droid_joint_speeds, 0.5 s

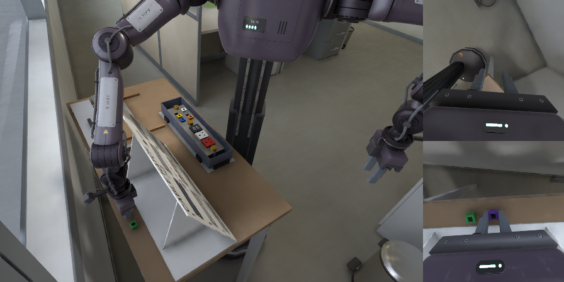R joints 57 40 -102 53 -48 -1 -29, 483 -358 26, 0 0 -100, -71 -70 0, 21. L joints 104 83 -124 119 -71 -8 34, 348 367 264, 0 0 -100, 100 0 0, 38. Torso joints 940. Base. Camera 919 -41 830, -72 -8 -69, -17 98 6

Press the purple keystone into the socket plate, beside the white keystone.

[0.10, 0.16, 0.05, 0.26, -0.12, -0.08, 0.08, 1.00, 0.00, 0.00, 0.00, 0.00, 0.00, 0.00, 0.00, 0.66, 0.000, 0.000, 0.000, 0.000]
